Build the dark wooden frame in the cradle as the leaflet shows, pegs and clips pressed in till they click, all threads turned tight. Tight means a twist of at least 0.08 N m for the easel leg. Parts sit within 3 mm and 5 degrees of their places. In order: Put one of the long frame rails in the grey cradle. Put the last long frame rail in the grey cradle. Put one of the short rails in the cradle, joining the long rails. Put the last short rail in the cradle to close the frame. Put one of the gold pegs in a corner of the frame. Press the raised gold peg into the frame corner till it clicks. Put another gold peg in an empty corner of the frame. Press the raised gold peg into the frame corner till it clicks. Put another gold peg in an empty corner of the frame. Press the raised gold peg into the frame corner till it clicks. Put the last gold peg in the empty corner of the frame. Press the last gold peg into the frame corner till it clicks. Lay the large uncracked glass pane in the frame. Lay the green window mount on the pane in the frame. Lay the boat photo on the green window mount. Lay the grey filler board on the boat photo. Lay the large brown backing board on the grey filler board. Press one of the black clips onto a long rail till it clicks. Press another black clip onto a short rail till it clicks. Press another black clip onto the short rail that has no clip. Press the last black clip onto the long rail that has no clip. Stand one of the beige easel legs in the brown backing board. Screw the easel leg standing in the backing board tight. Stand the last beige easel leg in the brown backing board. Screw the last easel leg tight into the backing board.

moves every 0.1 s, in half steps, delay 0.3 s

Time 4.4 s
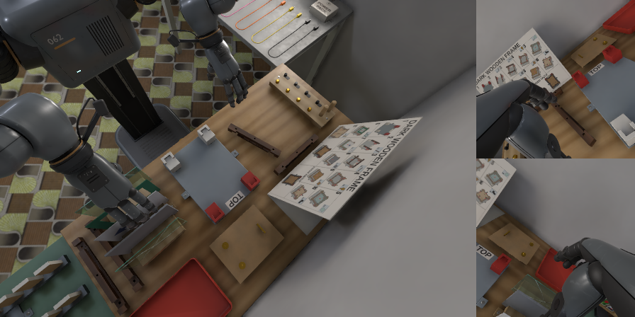C569 R445630278500600500567500425096t517487622i529606624m506607625r482607621e347615286 L492651364499600500433500575096t517513622i529394623m506393625r482393621e496625466

hold
R500496500 L500496500
R500486500e500488500 L500486500e500488500
R500474500e500474500 L500474500e500472500
R498464502e498462500 L500464500e500462500
R498454502e500456500 L500454502e500458500
R500444500e502450500 L500444500e502452498
R500452500e502458500 L498454500e502458498
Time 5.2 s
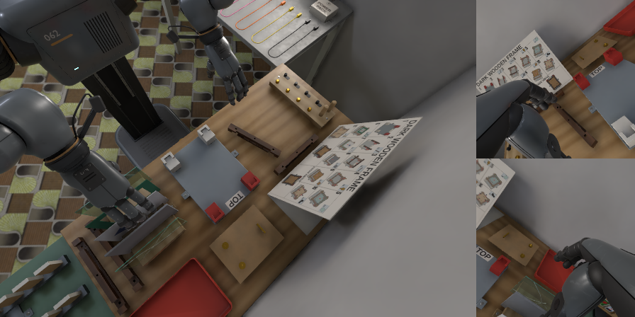C569 R445626278500600500567500425096t517487622i529606624m506607625r482607621e347612286 L492647364499600500433499575096t517513622i529394623m506393625r482393621e496622466

R500464500e500466500 L500464500e500464500
R500464500e500464500 L500464500e498464502
R500460500e500458500 L500460500e498458502
R500456500e500456500 L498456500e500456500
R500454500e500454500 L498454500e500454500
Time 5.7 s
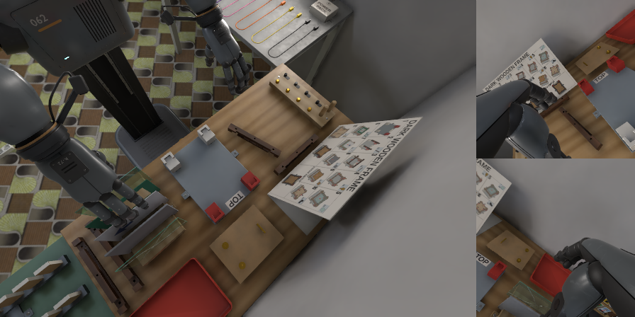C569 R445614278500600500567500425096t517487622i529606624m506607625r482607621e347601286 L492634364499600500433500574096t517513622i529394623m506393625r482393621e496611466

R500454500e500454500 L500454500e500454500
R500456500e500456500 L500456500e500456500
R500456500e500456500 L500456500e500456500
R500456500e500456500 L500456500e500456500
R500460500e498458500 L500460500e500458502
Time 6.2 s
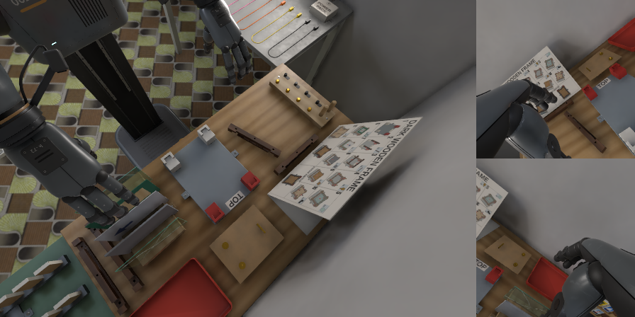C569 R445601278500600500567500425096t517487622i529606623m506607625r482607621e347589286 L492622364499600500433500574096t517513622i529394623m506393625r482393621e496599466

R498468500e496464500 L500468500e498462502
R498478500e496472500 L500478502e498472504
Le498488502
L500498500
hold
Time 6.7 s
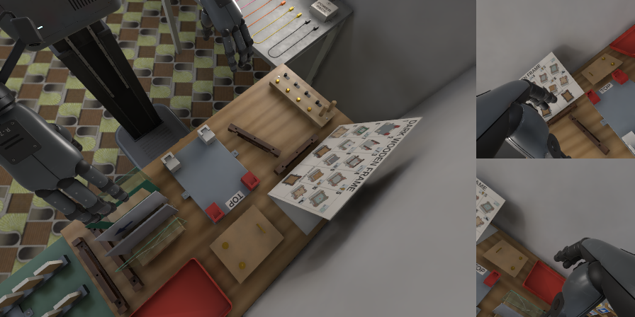C569 R445591278500600500566500425096t517487622i529606623m506607625r482607621e347577286 L492612364499600500433500575096t517513622i529394623m506393625r482393621e496587466

hold
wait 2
Lr500502500
Lr502520501
Lr504551488
Lr505562459
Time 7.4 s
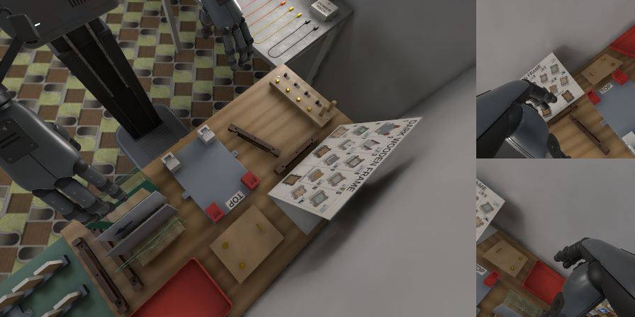C569 R445590278500600500566500425096t517487622i529606623m506607625r482607621e346575286 L492611364499600500433500575096t517513622i529394623m506393625r482393621e496586466

Lr503545449
hold
hold
Lr500500494
Lr500499496
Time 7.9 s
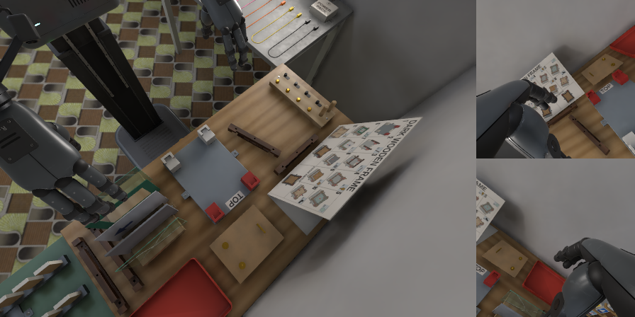C569 R445590278500600500567500425096t517487622i529606623m506607625r482607621e346575286 L492611364499600500433500574096t517513622i529394623m506393625r487458586e496586466

L496500500500500502500
L490502498498500506500
L480506496496502512500e498502504
L468510494494502518500e496496504
L456512494494502526500e496498506
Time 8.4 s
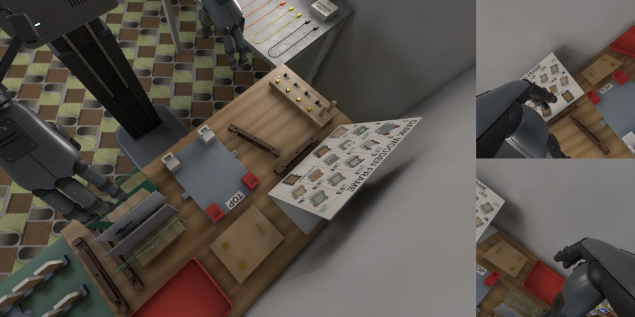C569 R445590278500600500567500425096t517487622i529606623m506607625r482607621e346575286 L492611364499600500433499574096t517513622i529394623m506393625r487460567e496586466

L446512492492502532500e496502508
R500500500 L438510492490500540500e494506510
L430504492488498548500e492512514
L424494490486496554500e490508514
L422486490488492562500e490508514
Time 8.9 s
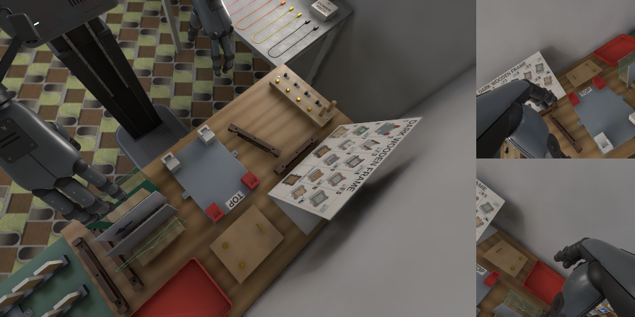C569 R445590278500600500566500425096t517487622i529606623m506607625r482607621e346575286 L481614362479598495436490576096t517513622i529394623m506393625r487460567e495586467

L422476488488488570500e490510516
L426464486490482576500e490510516
L438450484492476582500e488508518
L456438480494470588500e486508520
L478432476496466594500e484512524
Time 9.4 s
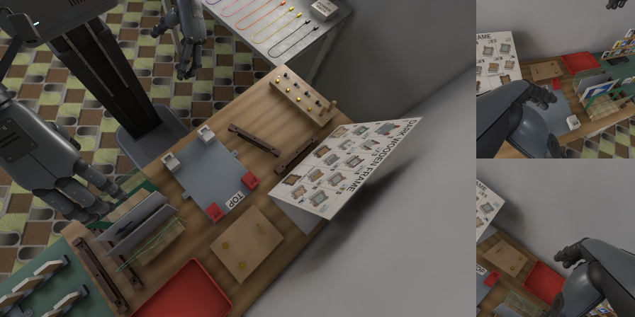C569 R445590278500600500566500425096t517487622i529606623m506607625r482607621e346575286 L459610359433572482443466574096t517513622i529394623m506393625r487460567e493588471

L506430472500460600500e484508522
L536432468504452604500e482508524
L572434466506446608500e480512524
L608432466506442614500e482518520
L640436472506438620500e484524516
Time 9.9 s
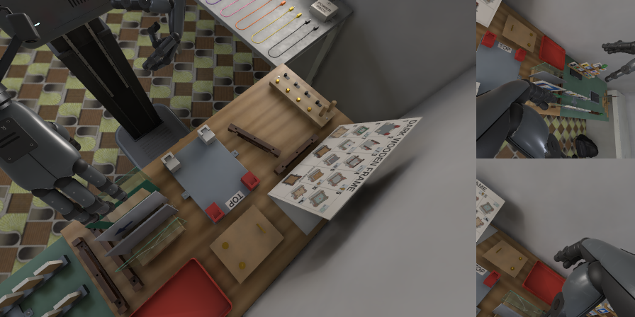C569 R445590278500600500567500425096t517487622i529606623m506607625r482607621e347575286 L449591351411500454468429562096t517513622i529394623m506393625r487460567e489590476

L666444486504438626500e486526510
L682464504500438632500e484528512
L684492524498440638500
L672526540496444638500
L652558552494446638500e482536508
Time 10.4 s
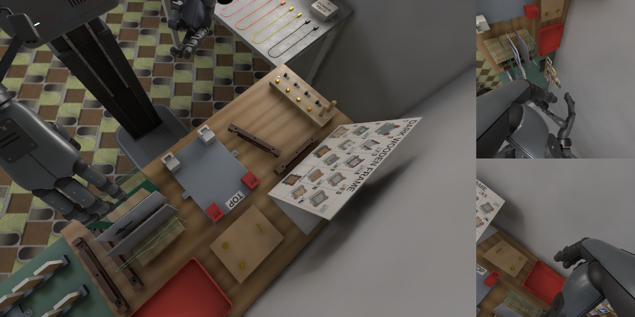C569 R445590278500600500567500425096t517487622i529606623m506607625r482607621e346575286 L484572343487441420526420555096t517513622i529394623m506393625r487460567e485594481

L626586560494450638500e480536508
L594606566494452636500e480532508
L562614566494454630500e480532506
L534620564498456622500e482532504
L512618562506462608500e484532498
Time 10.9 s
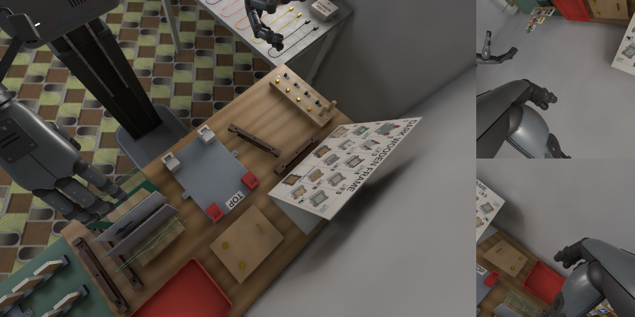C569 R445590278500600500567500425096t517487622i529606623m506607625r482607621e346575286 L531584354581493442557486581096t517513622i529394623m506393625r487460567e480601484

L496610556518472590500e490536490
L486596548526484568500e496534482
L478582540530498550500e500534478
L470568530530512538500e504532474
L464558524526520534500e506528472
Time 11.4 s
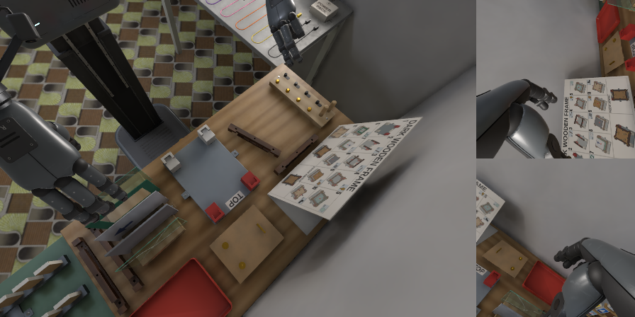C569 R445590278500600500567500425096t517487622i529606623m506607625r482607621e347575286 L538618373559577474512524596096t517513622i529394623m506393625r487460567e476610484

L460546520522524530500e504526472
L458536518518526526500e504524474
L458528514516526524500e504522474
L460520512512526522500e504518476
L466514510510524518500e504514480
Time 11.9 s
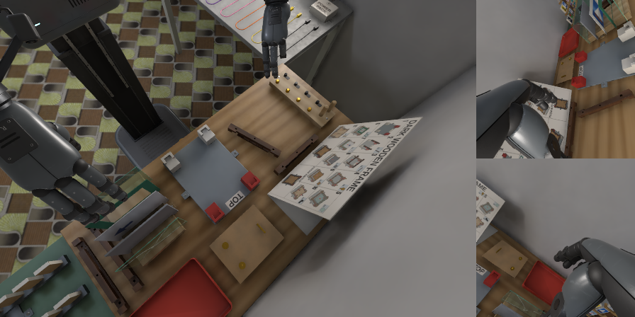C569 R445590278500600500567500425096t517487622i529606623m506607625r482607621e346575286 L528637382524597492517504598096t517513622i529394623m506393625r487460567e476619477

L472510508506520514500e504512482
L476506506504516512500e502508486
L482504504504514508500e502506488
L488502504502510506500
hold
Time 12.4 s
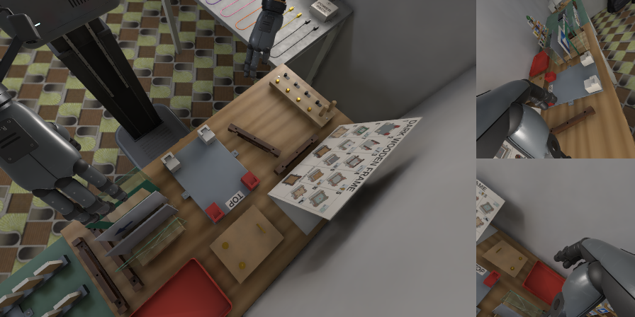C569 R445590278500600500566500425096t517487622i529606623m506607625r482607621e346575286 L518642385505600499539499592096t517513622i529394623m506393625r487460567e477624472

hold
L500500500
hold
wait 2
Rr501494501
Rr503467498
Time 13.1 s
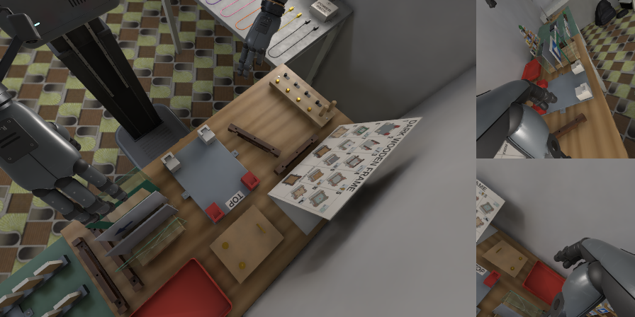C569 R445590278500600500567500425096t517487622i529606623m506607625r482607621e346575286 L515643386500600500546500589096t517513622i529394623m506393625r487460567e477625470

Rr505439475
Rr504444454
Rr502468451
Rr500491472
hold
Rr500500495
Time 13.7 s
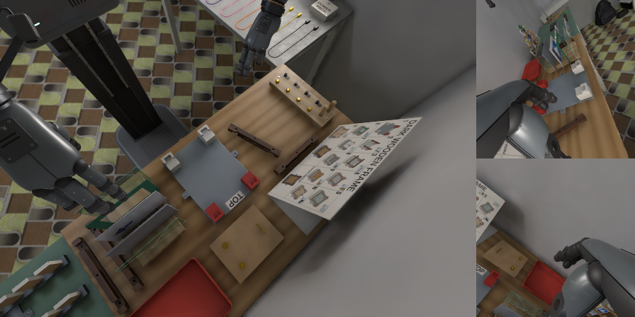C569 R445590278500600500567500425096t517487622i529606623m506607625r487543588e346575286 L515643386500600500546500589096t517513622i529394623m506393625r487460567e477625470

hold
R502500502502500498500
R506502506504500494500
R510506510508498490500
R516506512510498486500
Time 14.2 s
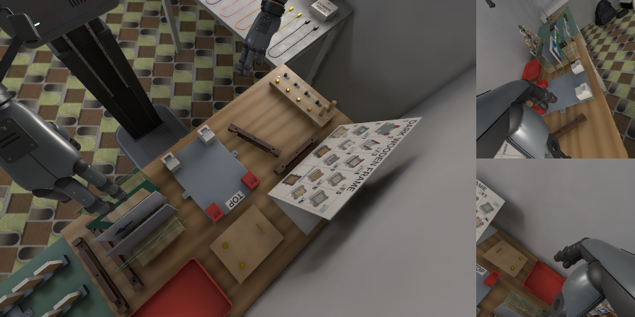C569 R445590278500600500567500425096t517487622i529606623m506607625r487540568e346575286 L515643386500600500546500589096t517513622i529394623m506393625r487460567e477625470

R520506516514500482500e492512500
R522506522520500478500e484512500
R524506526524500474500e482516502
R528502528528500470500e480522502
R528496530532502466500e482520504
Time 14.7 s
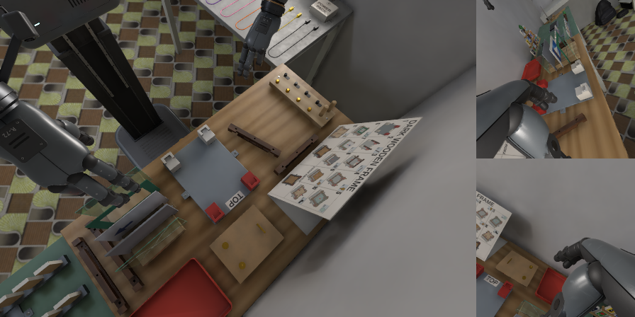C569 R450592282512599510567499426096t517487622i529606623m506607625r487540567e345578286 L515643386500600500546500589096t517513622i529394623m506393625r487460567e477625470

R528490532538504464500e478524504
R526482534544506460500e474526506
R524474530550510458500e472528506
R520460524554512454500e472524508
R514454514558512452500e468532512
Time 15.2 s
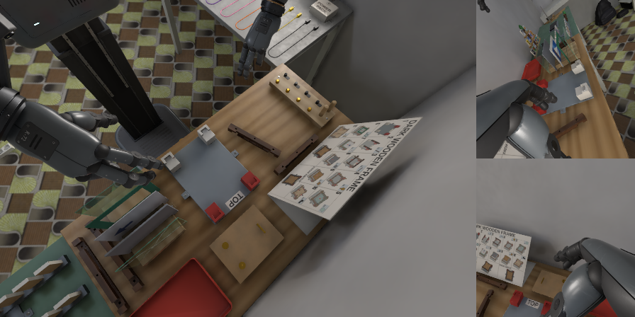C569 R458590291541583538566502425096t517487622i529606623m506607625r487540567e340583287 L515643386500600500546500589096t517513622i529394623m506393625r487460567e477624470

R506444502564516452500e464532514
R496440488570518450500e466526514
R488436472576520448500e462530516
R484426470588520446500e472534516
R484410484608510440500e492546514
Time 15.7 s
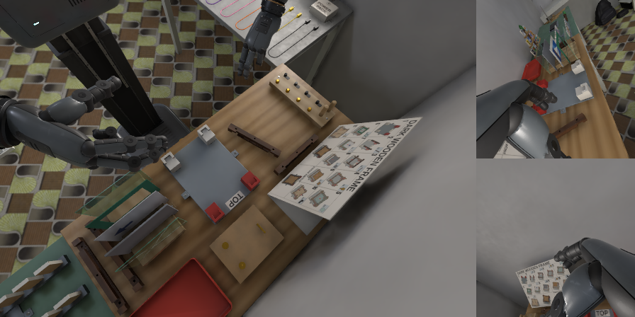C569 R463576296573529562559518422096t517487622i529606623m506607625r487540567e332590289 L515643386500600500546500589096t517513622i529394623m506393625r487460567e477624470

R482402496634498434500
R476412486654488434500
R468438462662482438500
R460470442656478448500
R456494436638472460500
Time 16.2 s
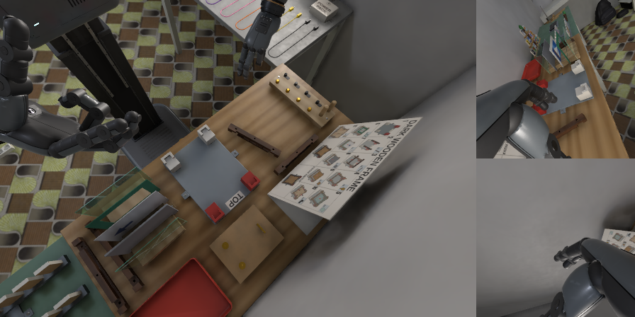C569 R458549290567433530572552455096t517487622i529606623m506607625r487540567e328601293 L515643386500600500546500589096t517513622i529394623m506393625r487460567e477624470

R458508444620470470500
R464516456610468476500
R474526470606468480500
R482536484606468482500
R486542500604470484500
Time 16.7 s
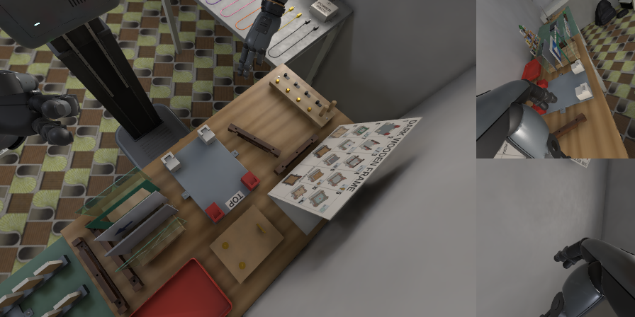C569 R447545271543434438590524537096t517487622i529606623m506607625r487540567e330612297 L515643386500600500546500589096t517513622i529394623m506393625r487460567e477624470

R490546512602470486500
R494550524598472490500
R494556528594476498500
R488580510586490510500e482508512
R476618474572506528500e494530520
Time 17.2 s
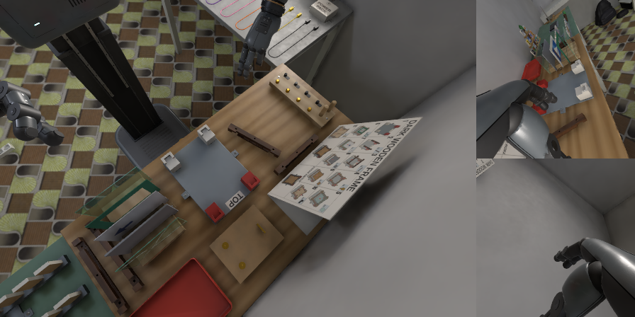C569 R443558269560503420574461554096t517487622i529606623m506607625r487540567e323613300 L515643386500600500546500589096t517513622i529394623m506393625r487460567e477624470

R464648452556514544500e498538524
R454656458544510550500e498534524
R448652478540502552500e498534524
R446634502536494548500e500530522
R444620520534490544500e498526522
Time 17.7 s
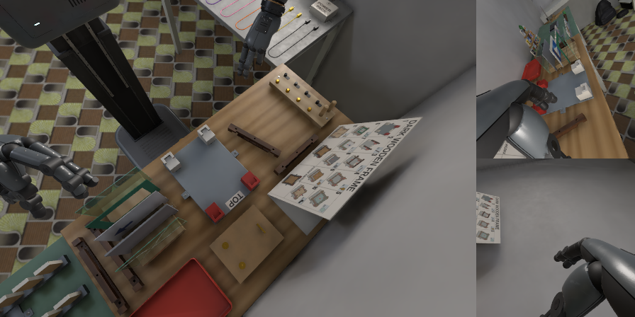C569 R436591266550565442585451520096t517487622i529606623m506607625r487540567e319617304 L515643386500600500546500589096t517513622i529394623m506393625r487460567e477624470

R446604532532486540500e498524522
R446590536530482534500e500522522
R450574538528480528500e500520520
R454560538526480524500e500516516
R458548538522480520500e500512514
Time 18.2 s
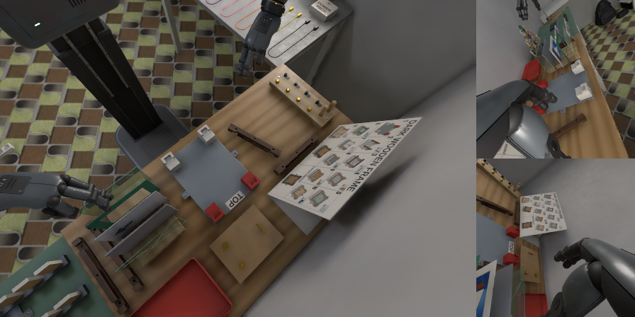C569 R420626271520594471597484517096t517487622i529606623m506607625r487540567e318626311 L515643386500600500546500589096t517513622i529394623m506393625r487460567e477625470

R466538534518482516500e500512512
R472528528516486512500e500510510
R476520522512488510500e500506508
R482514516508490508500e500504506
R490508508506494504500
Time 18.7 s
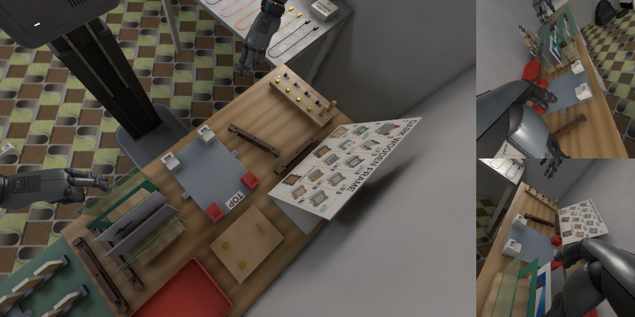C569 R408640281505600494594497533096t517487622i529606623m506607625r487540567e318631316 L515643386500600500546500589096t517513622i529394623m506393625r487460567e477625470

R496504504
hold
hold
hold
B505500500
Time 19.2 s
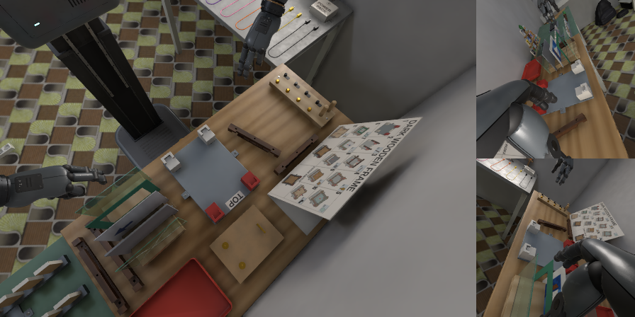C569 R405643285501600500592499539096t517487622i529606623m506607625r487540567e318632318 L515643386500600500546500589096t517513622i529394623m506393625r487460567e477624470

B516500500
B531500500
B544500501
B553500501
B558500501
B559500501
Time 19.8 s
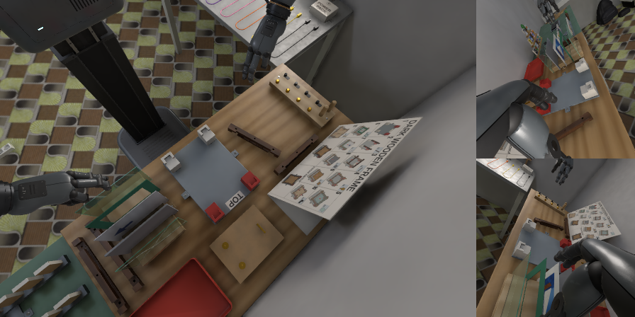C569 R410642279501600499592499539096t517487622i529606623m506607625r487540567e322632313 L520642381501600499546500589096t517513622i529394623m506393625r487460567e481625465

B555500501
B548500501
B538500501
B524500500
hold
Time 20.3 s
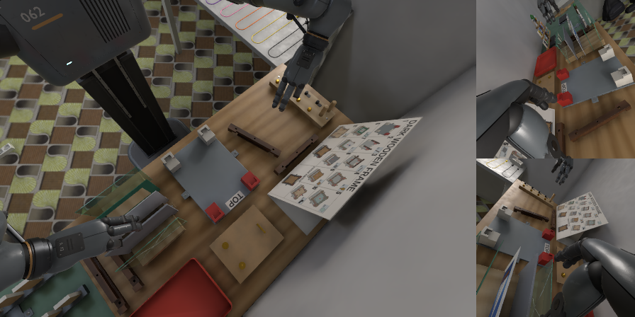C569 R432643255501600500592499539096t517487622i529606623m506607625r487540567e343632290 L542643357500600500546500589096t517513622i529394623m506393625r487460567e502624443

hold
hold
hold
hold
hold
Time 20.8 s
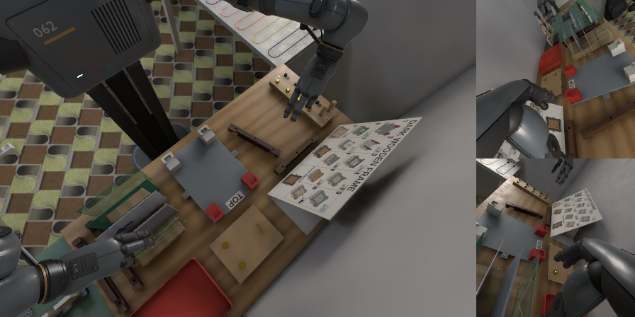C569 R437643249501600500592499539096t517487622i529606623m506607625r487540567e350632282 L547643351500600500545500589096t517513622i529394623m506393625r487460567e509624434

hold
hold
hold
hold
R502484498t500503501i500498501m500497500
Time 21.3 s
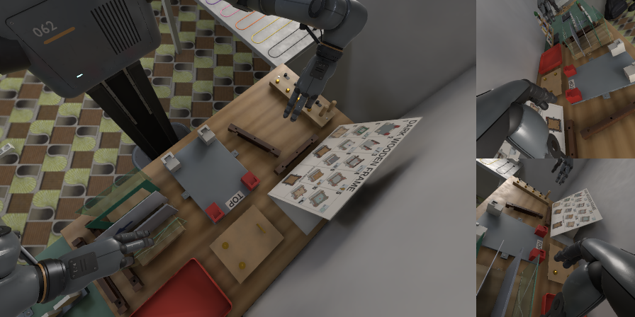C569 R438643248501600500592499539096t517487622i529606623m506607625r487540567e350632282 L547643351500600500545500589096t517513622i529394623m506393625r487460567e509625434

R498466498t500508502i499492501m500492500
R484458492500496500500t500512502i499489501m500488500
R466464484500490500500t500510501i499488500m500488500
R448494474500486500500t500511500i499489500m500488500
R436528466500484500500t500510500i499488500m500488500e458476506
